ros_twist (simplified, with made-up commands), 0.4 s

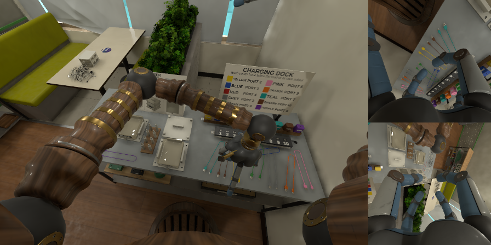R 637 -129 778, -3 68 -73, 64 58 50, 55, tips 0 -38 179, 38 0 179, 0 37 179, -38 0 179. L 359 -234 232, 0 0 -100, 36 93 0, 24, tips 0 22 163, 146 0 157, 0 -22 163, -146 0 157. Base. Head 0 54. Camera 113 0 884, 58 0 -81, 0 -100 0

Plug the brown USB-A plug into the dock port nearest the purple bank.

right_twist: {linear: {x: -0.001, y: 0.006, z: 0.001}, angular: {x: -0.01, y: 0.00, z: 0.00}}
right_gripper: {position: 0.055}
right_thumb: {thumb_x: 0.000, thumb_y: 0.000, thumb_z: 0.000}
right_index: {index_x: 0.000, index_y: 0.000, index_z: 0.000}
right_middle: {middle_x: 0.000, middle_y: 0.000, middle_z: 0.000}
right_ring: {ring_x: 0.000, ring_y: 0.000, ring_z: 0.000}
left_twist: {linear: {x: 0.000, y: 0.004, z: 0.001}, angular: {x: -0.01, y: 0.00, z: 0.00}}
left_gripper: {position: 0.024}
left_thumb: {thumb_x: 0.000, thumb_y: 0.000, thumb_z: 0.000}
left_index: {index_x: 0.000, index_y: 0.000, index_z: 0.000}
left_middle: {middle_x: 0.000, middle_y: 0.000, middle_z: 0.000}
left_ring: {ring_x: 0.000, ring_y: 0.000, ring_z: 0.000}
cmd_vel: {linear: {x: 0.033, y: 0.069}, angular: {z: 0.005}}
head: {pan: 0.00, tilt: 0.00}
